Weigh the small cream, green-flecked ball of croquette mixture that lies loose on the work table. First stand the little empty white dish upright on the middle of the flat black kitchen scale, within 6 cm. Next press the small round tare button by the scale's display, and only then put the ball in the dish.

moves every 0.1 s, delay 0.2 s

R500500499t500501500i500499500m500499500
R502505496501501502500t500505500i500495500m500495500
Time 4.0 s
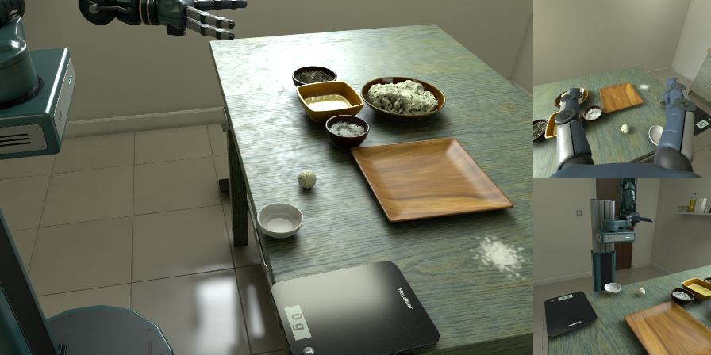C536 R483570466599507488488501401106t500437622i510562623m490562623e398517477

R504514491501501505500t500504500i500498500m500498500
R507524485502502509500t500509503i500494502m500494502
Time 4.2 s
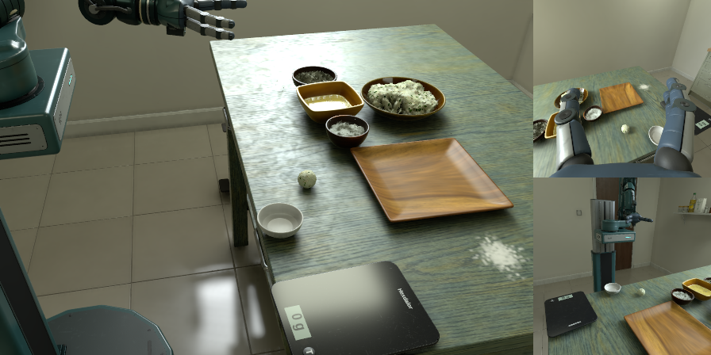C536 R484572466599509488487502401105t500440623i510559624m490559624e398518477

R510533479503504512500t500501500i500499500m500499500
R512540476504505515500t500508502i500493502m500493502
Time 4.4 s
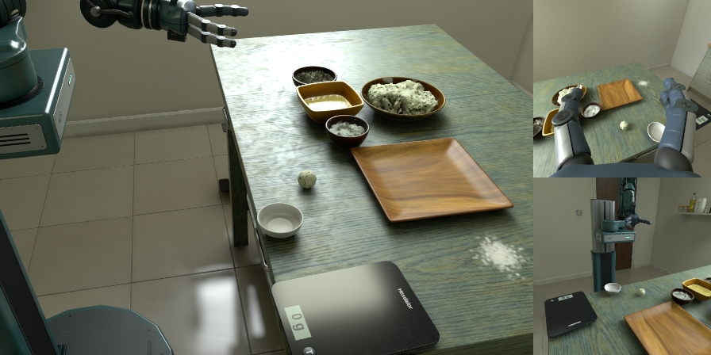C536 R485578462598517486485502401100t500443624i510558624m490558624e401519476

R512543475504505516500t500517502i500486502m500486502
R512543475504505516500t500497499i500503499m500503499
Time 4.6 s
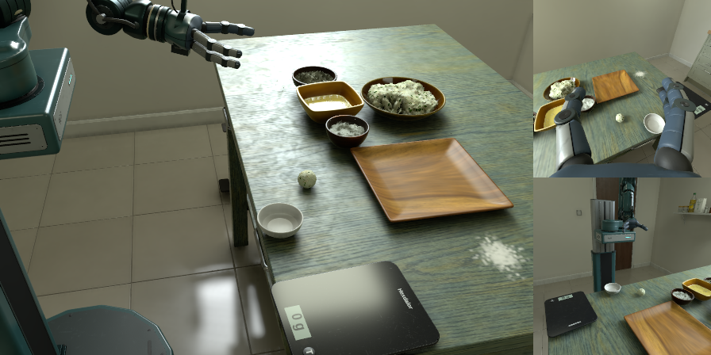C536 R488588457594528483481503402094t500446624i510555625m490555625e407521474

R512543474504505516500t500501500i500499500m500499500
R512543474504504516500t500489497i500508498m500508498
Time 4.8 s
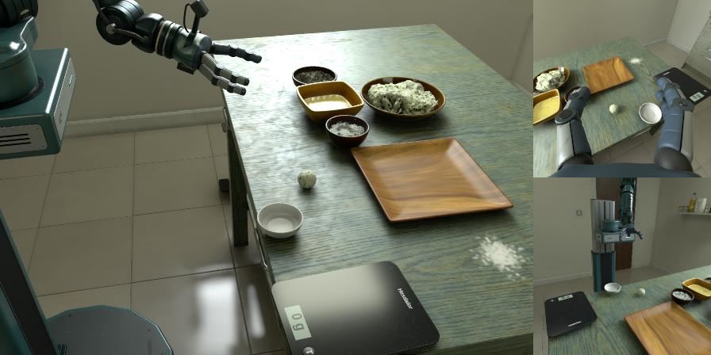C536 R491597452590540480477503403088t500450625i510552625m490552625e413523472

R512543474504504516500i500504498m500504498
R512542474504505516500e525518487
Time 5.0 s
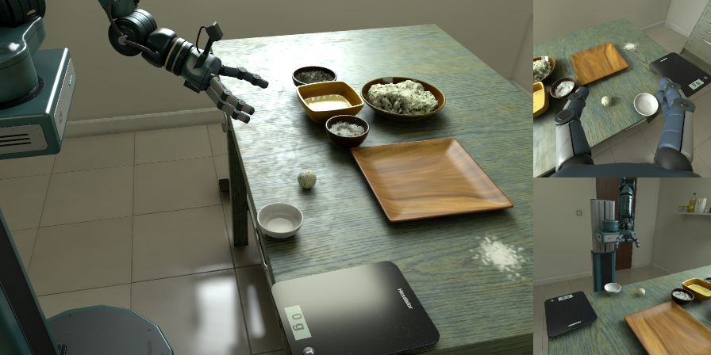C536 R493605447585548479475503403091t500447624i510553625m490553625e419527469

R512542475504505516500i500502499m500502499
R511541476504505516500
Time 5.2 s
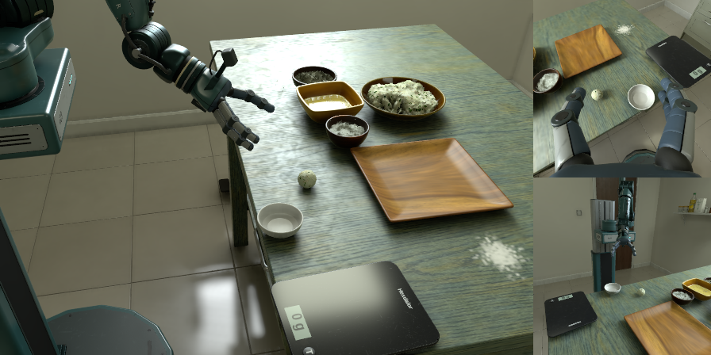C536 R495615442578558478471503404099t500443623i510556624m490556624e425531465

R510539476503505515500
R509532480503504512500
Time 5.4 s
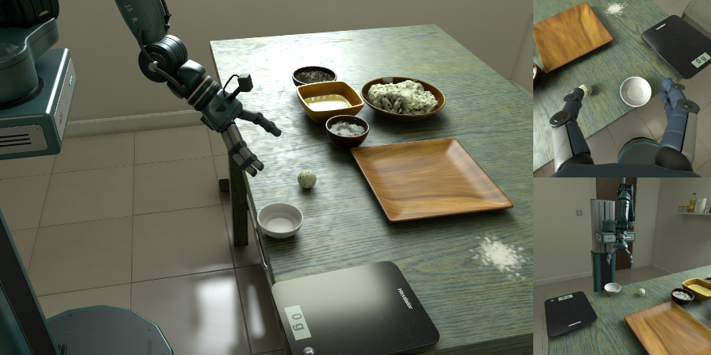C536 R498624437570568477467502406101t500442622i510557623m490557623e432536462

R506523485502502508500
R502513491501501505500
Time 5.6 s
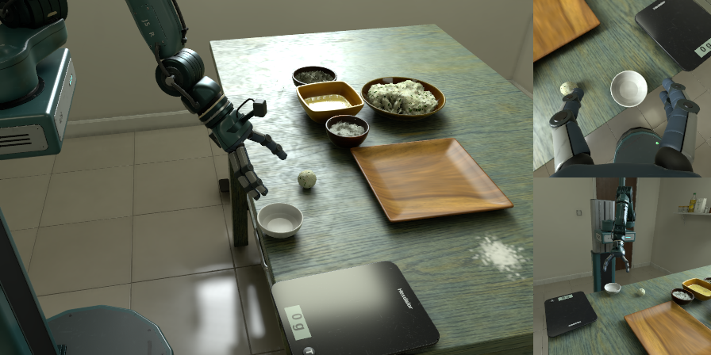C536 R500633432561576477464500407101t500442622i510557623m490557623e438540459

R500504496
hold
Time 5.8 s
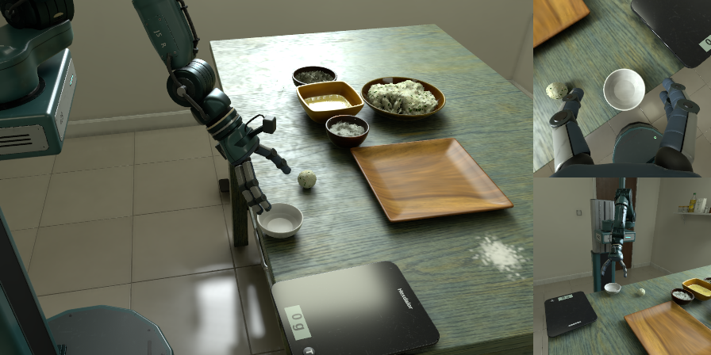C536 R500635430558578477463500407101t500442622i510557623m490557623e440542458

hold
hold
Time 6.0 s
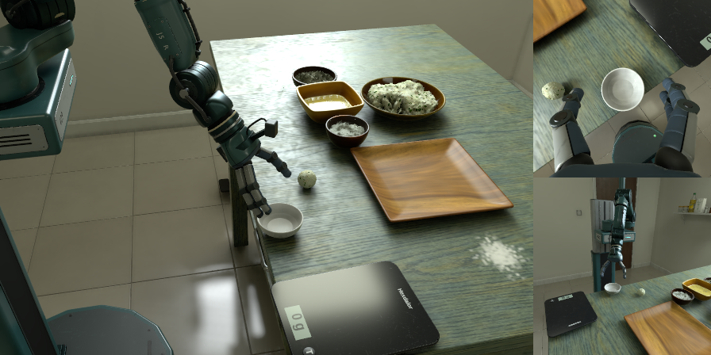C536 R500635430558578477463500407101t500442622i510557623m490557623e440542458

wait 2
R499499498
hold
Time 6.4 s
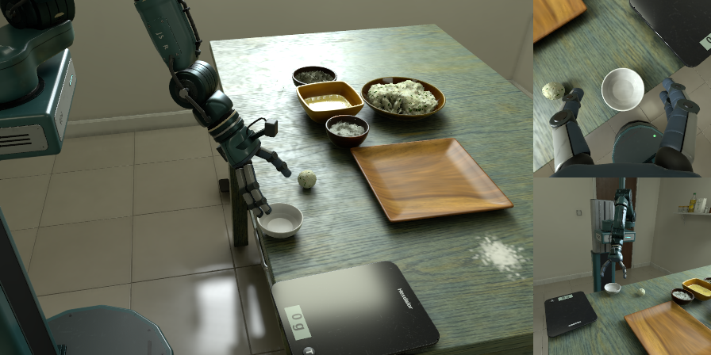C536 R501635430558578477463500407101t500442622i510557623m490557623e440542458

hold
R499501498
R501509498
R503517497
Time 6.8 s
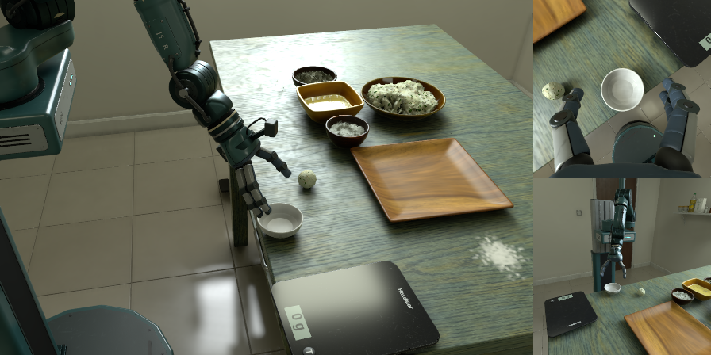C536 R500635430558578477463500407101t500442622i510557623m490557623e440542457

R504522497
R504524498
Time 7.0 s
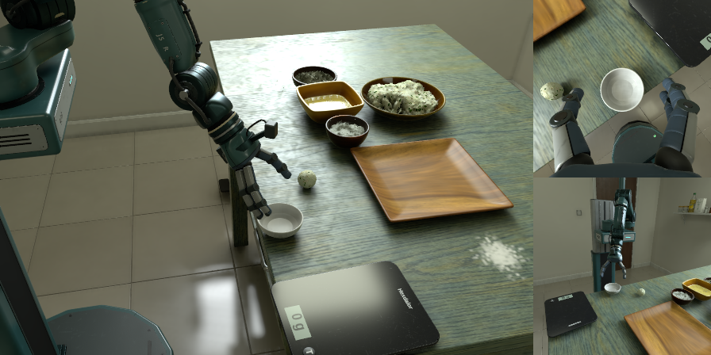C536 R501638430558578477463500407101t500442622i510557623m490557623e442545456

R504522497
R503518497
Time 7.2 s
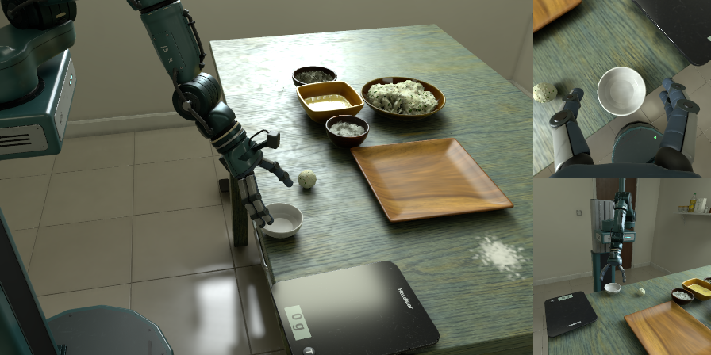C536 R502643429558578477463500407101t500442622i510557623m490557623e445550455

R502513498
R501509498e501511499
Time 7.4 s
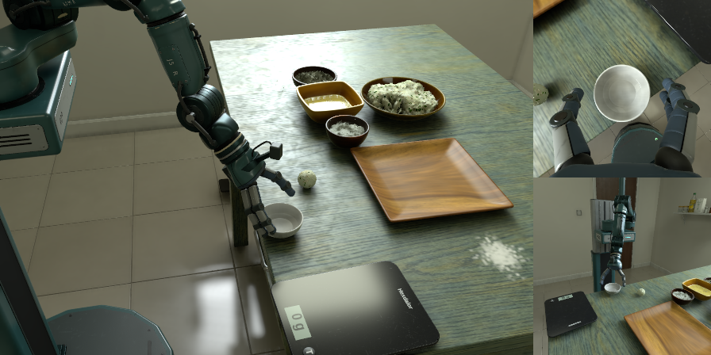C536 R503649429558578477463500407101t500442622i510557623m490557623e447553454

hold
R499501499
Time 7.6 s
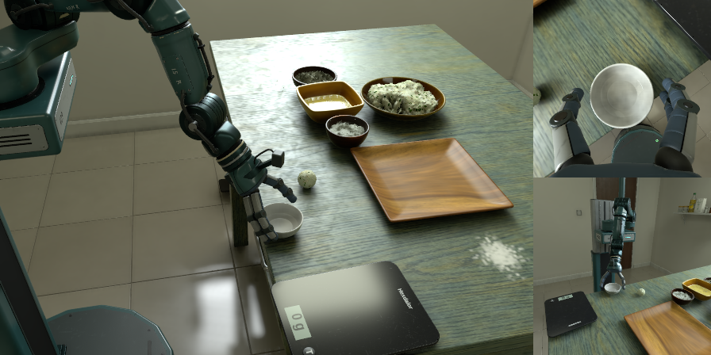C536 R504651429558578477463500407101t500442622i510557623m490557623e447556454

hold
hold
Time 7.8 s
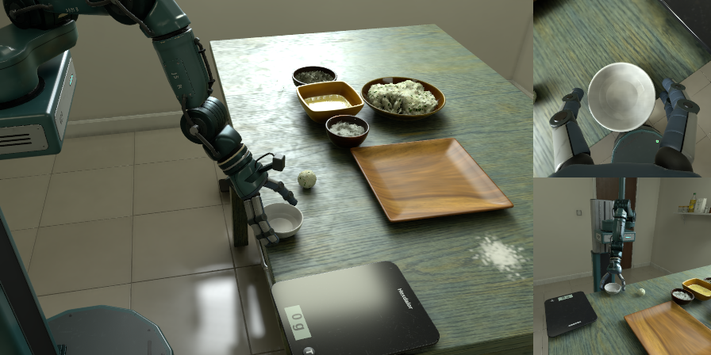C536 R504651429558578477463500407101t500442622i510557623m490557623e447556454

Rt500505500i500496500m500496500
Rt500513500i500488500m500488500
hold
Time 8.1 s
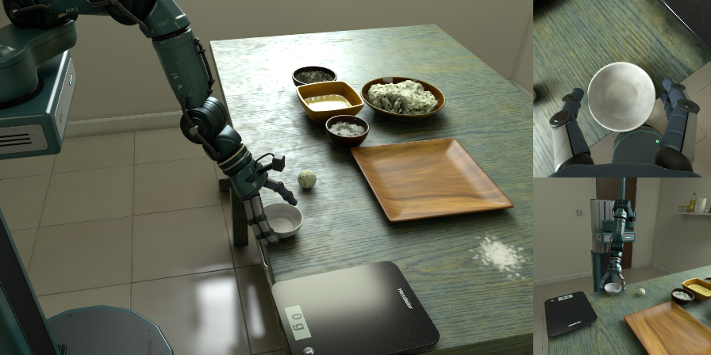C536 R504651429558578477463500407099t500443622i510556623m490556623e447556454

Rt500509500i500489500m500489500
Rt500505500i500496500m500496500
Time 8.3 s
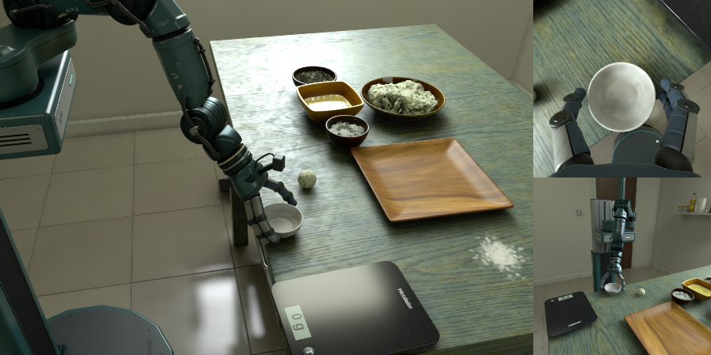C536 R504651429558578477463500407086t500450623i510550623m490550623e447556454

Rt500495500i500501500m500500499
Rt500499501i500497500m500496500
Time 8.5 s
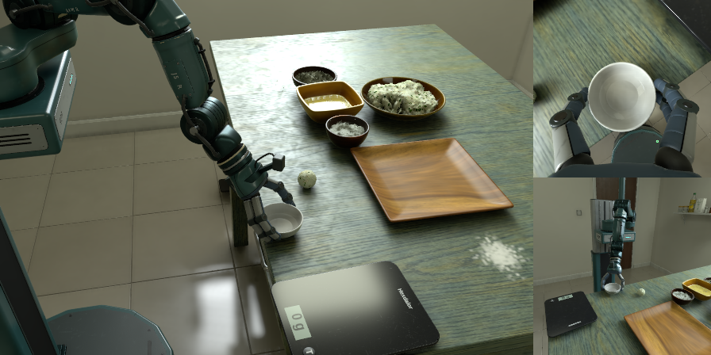C536 R504651429558578477463500407077t500453622i510544623m490546623e447556454

Rt500506501i500493500m500491500
Rt500512501i500489500m500488501
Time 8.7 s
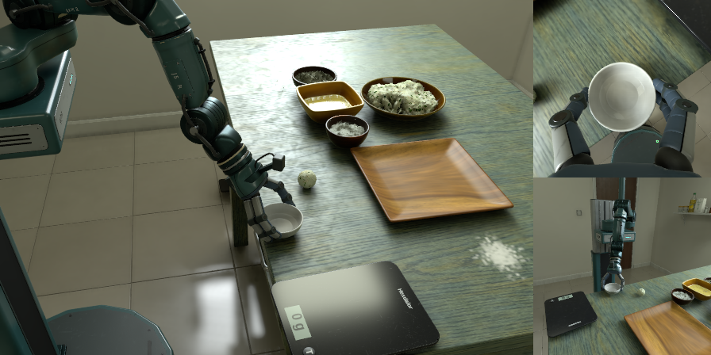C536 R504651429558578477463500407080t500451623i510544623m490546623e447556454

hold
R499498499t500516500i500487500m500485500
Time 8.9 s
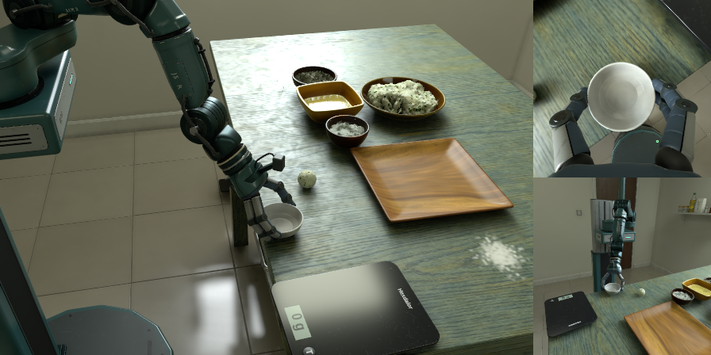C536 R504651429558578477463500407076t500452623i510542623m490544623e447556454

R499490499t500515500
R500480498
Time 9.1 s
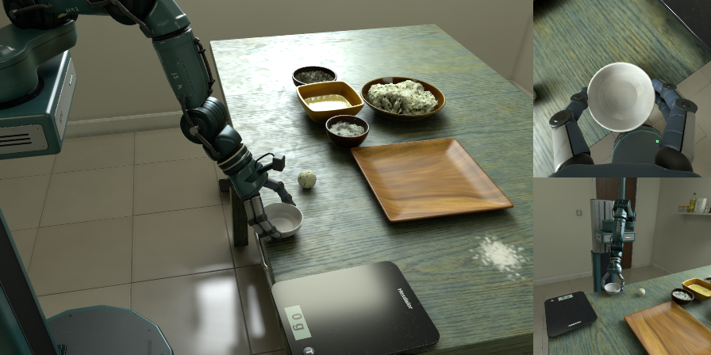C536 R504651429558578477463500407076t500453623i510542623m490544623e447556454

R502471495i500485499m500487500
R505465489501499500500
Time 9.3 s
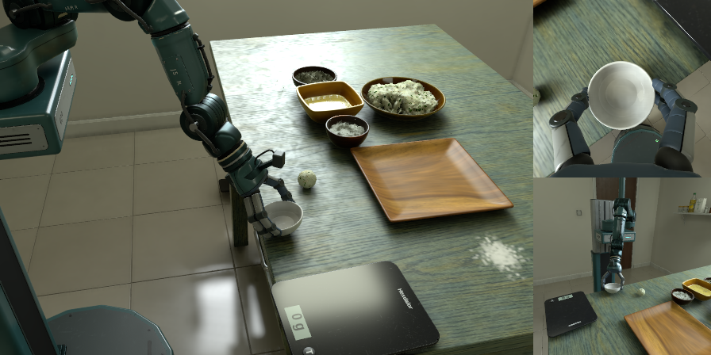C536 R504645428558578477463500407075t500454623i510543623m490543623e446552455

R512471477501498500500
R518482465500497500500
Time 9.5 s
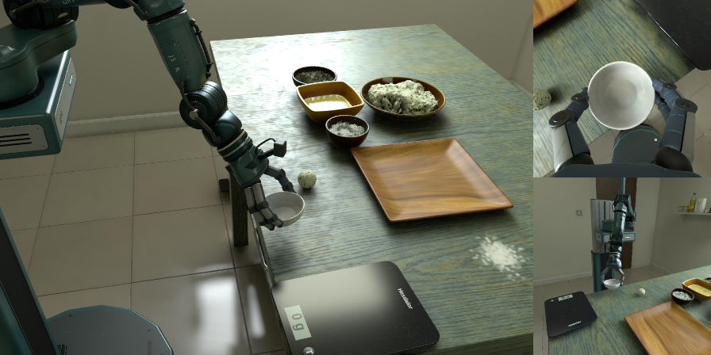C536 R505639427558578477464500407075t500453623i510543623m490543623e445547454

R523494459500496500500
R524500457500496499500
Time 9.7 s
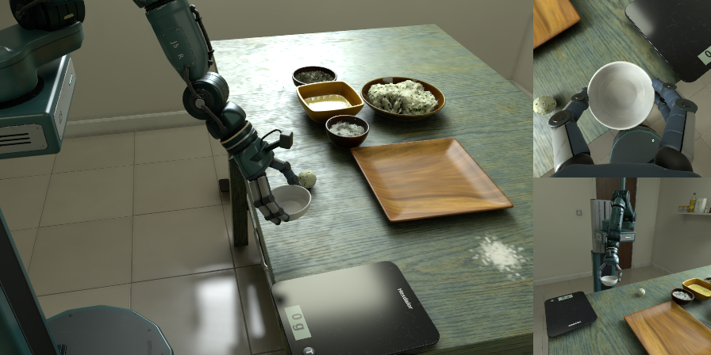C536 R510635418559578479466500406075t500453623i510543623m490543623e448544449

R524503456500496499500
R523503456500496499500
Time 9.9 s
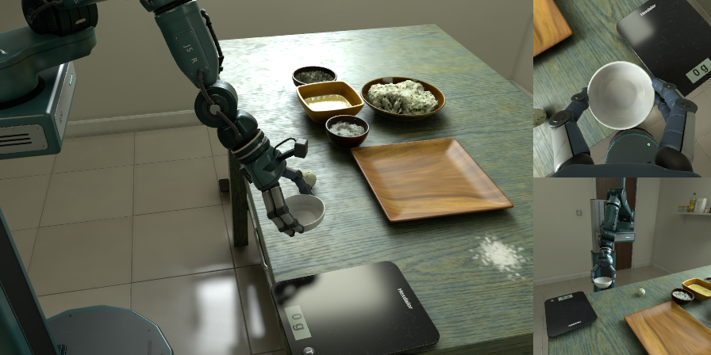C536 R516636409560578481469500405075t500453623i510543623m490543623e453544441

R523504456501496500500
R523503456501496500500
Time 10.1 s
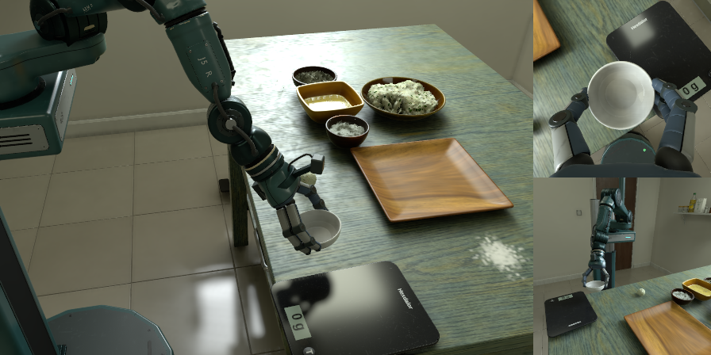C536 R520636402560578482471500404075t500453623i510543623m490543623e458546432

R522503458500496499500
R520503463500497499500
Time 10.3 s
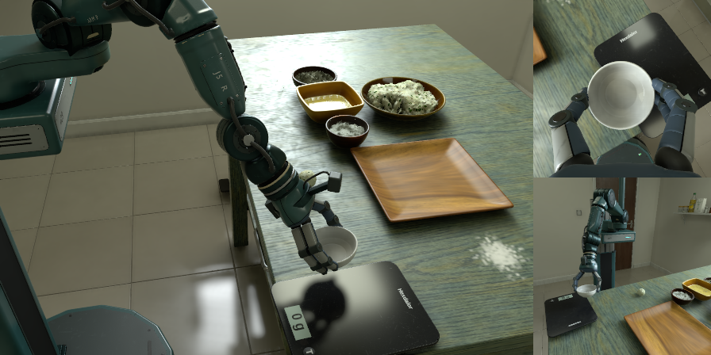C536 R525637392560578484474500403075t500453623i510543623m490543623e462547422

R514502472500498499500
R509500482500498499500
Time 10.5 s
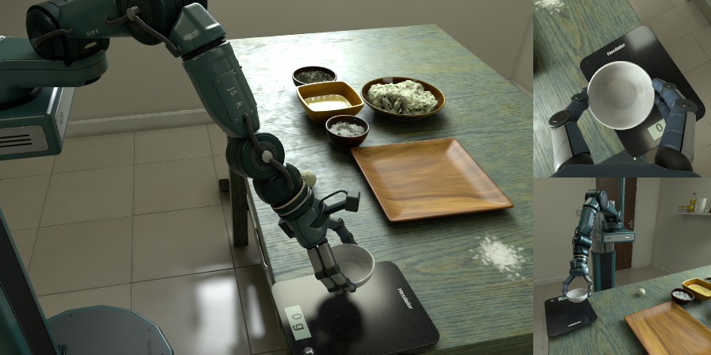C536 R530638384561578486477500403075t500453623i510543623m490543623e464550413

R505499492
R501499498
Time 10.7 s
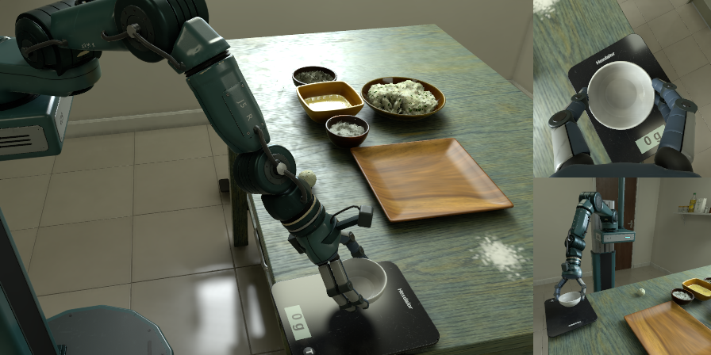C536 R532639379561578487478501402075t500453623i510543623m490543623e464552408

hold
hold
